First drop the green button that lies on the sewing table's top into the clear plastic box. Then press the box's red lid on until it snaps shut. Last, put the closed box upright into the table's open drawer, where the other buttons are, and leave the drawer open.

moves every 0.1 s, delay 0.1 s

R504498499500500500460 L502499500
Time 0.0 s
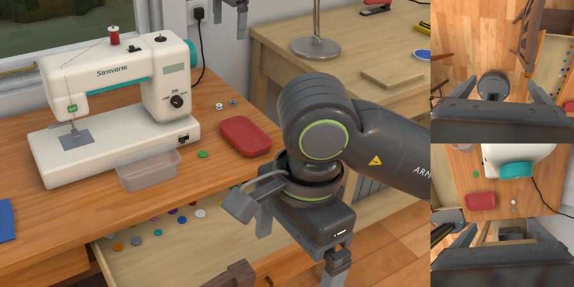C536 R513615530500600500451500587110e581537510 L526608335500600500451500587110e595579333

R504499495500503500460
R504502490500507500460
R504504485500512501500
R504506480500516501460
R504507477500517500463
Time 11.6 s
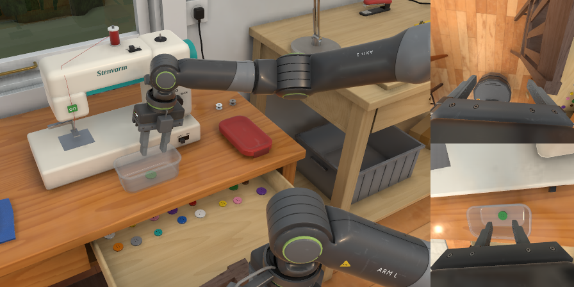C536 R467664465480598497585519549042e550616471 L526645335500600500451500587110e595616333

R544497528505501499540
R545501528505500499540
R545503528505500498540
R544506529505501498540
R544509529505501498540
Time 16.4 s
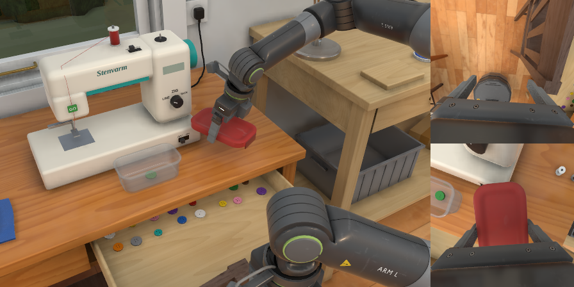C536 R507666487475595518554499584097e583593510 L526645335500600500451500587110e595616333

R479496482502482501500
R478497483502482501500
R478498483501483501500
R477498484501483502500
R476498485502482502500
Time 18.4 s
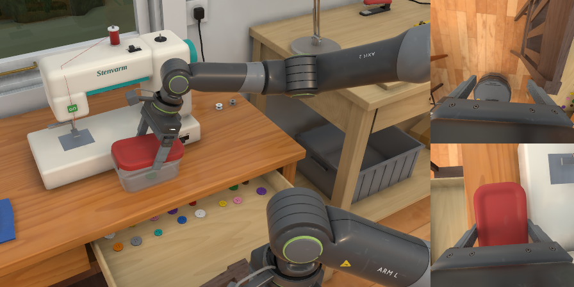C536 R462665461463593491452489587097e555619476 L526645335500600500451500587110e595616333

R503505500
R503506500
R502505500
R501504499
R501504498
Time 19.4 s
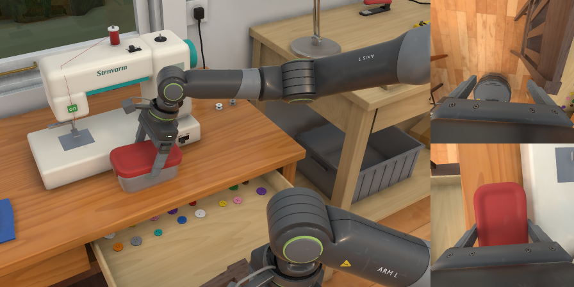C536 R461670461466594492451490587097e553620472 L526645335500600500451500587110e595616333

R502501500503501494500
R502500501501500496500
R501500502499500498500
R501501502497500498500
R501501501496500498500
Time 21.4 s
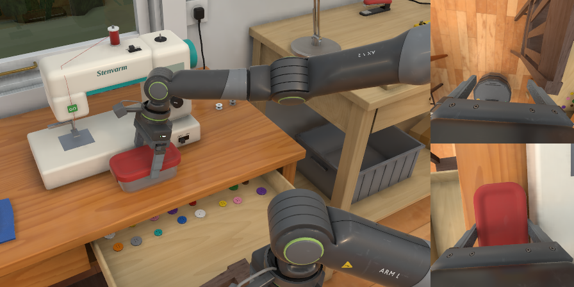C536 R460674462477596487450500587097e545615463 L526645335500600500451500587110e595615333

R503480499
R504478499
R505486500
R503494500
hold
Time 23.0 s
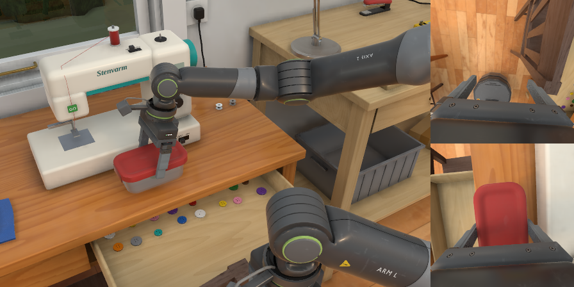C536 R466668453477597488451499587097e552620470 L526645335500600500451500587110e595616333

R529503456
R530503456
R530504457
R529509458
R526516462500501500500
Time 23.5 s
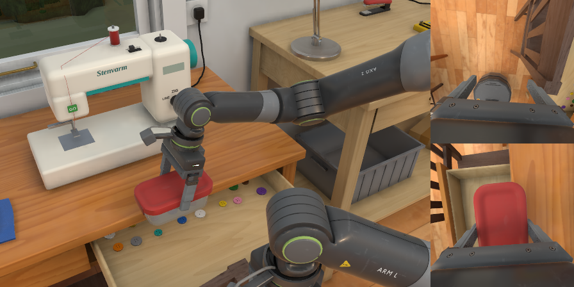C536 R482670429477597488451499587097e559633466 L526645335500600500451500587110e595616333

R518530474
R509543487
R504548496
R502546499
R502537500
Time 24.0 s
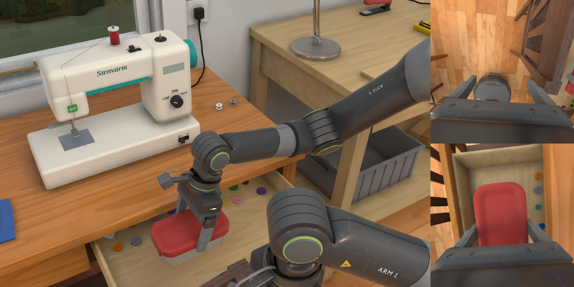C536 R489689417478597488452500587097e567645456 L526645335500600500451500587110e595616333

R501526500
R501519500
R501514500
R501507500
R502502501500500499500
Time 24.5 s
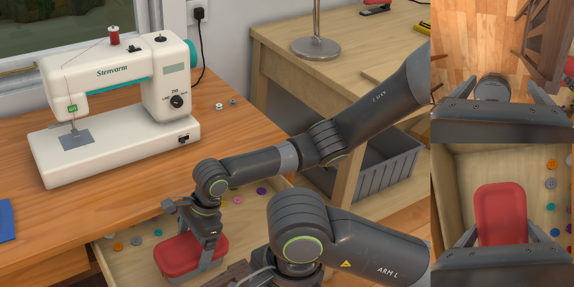C536 R489704417477597487451500587097e570648452 L526645335500600500451500587110e595616333

R502502501
hold
R502502501501500499513
hold
hold
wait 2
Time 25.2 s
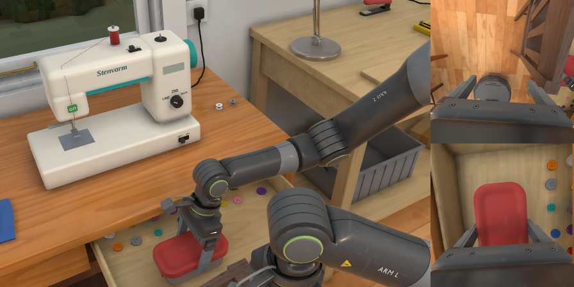C536 R489704417477597487451500587102e570648452 L526645335500600500451500587110e595615333

R501499500500500500500
R502496500
R502488500
R501478500
R500467500
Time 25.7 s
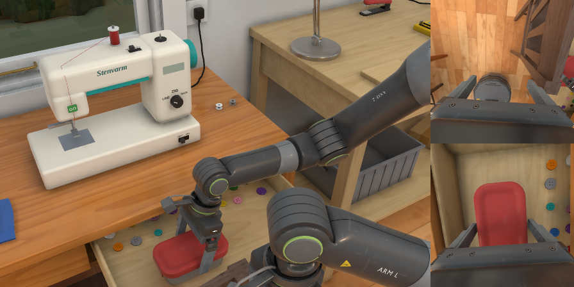C536 R489702417478597488451500587110e570648452 L526645335500600500451500587110e595616333

R501459499
R501457499
R502461500
R501469500
R501478500
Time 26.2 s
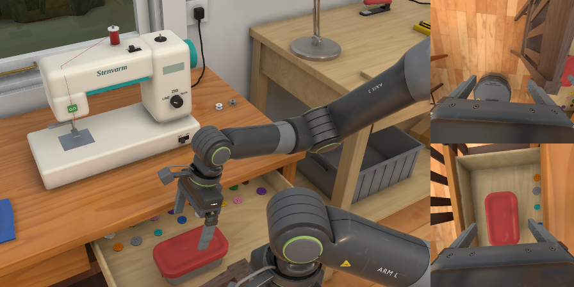C536 R489681417477597488451500587110e566643458 L526645335500600500451500587110e595616333

R501488499
hold
hold
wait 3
R501500501
hold
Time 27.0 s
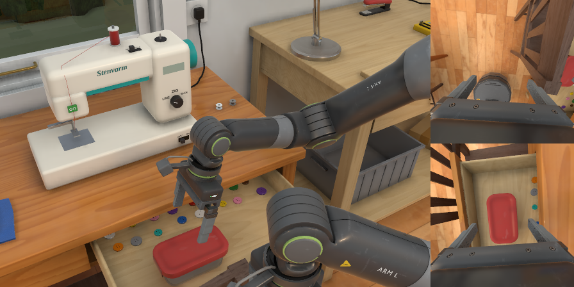C536 R489678417478597488451500587110e564641459 L526645335500600500451500587110e595616333

hold
hold
hold
hold
hold
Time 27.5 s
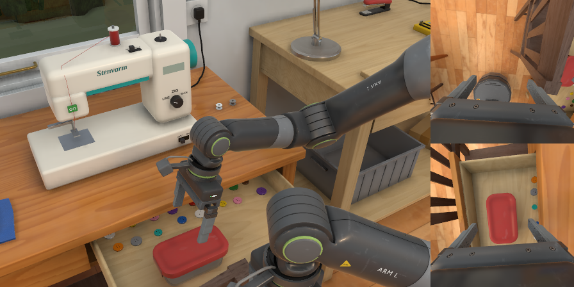C536 R489678417478597488451500587110e564641459 L526645335500600500451500587110e595616333

hold
hold
hold
hold
hold
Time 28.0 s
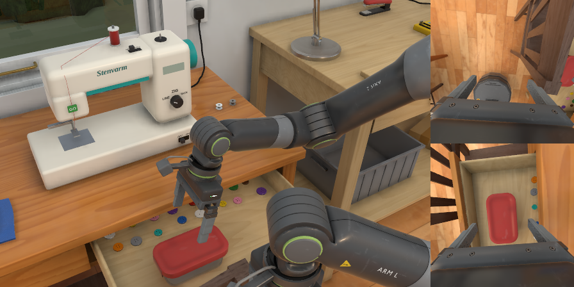C536 R489678417478597488451500587110e564641459 L526645335500600500451500587110e595616333

done
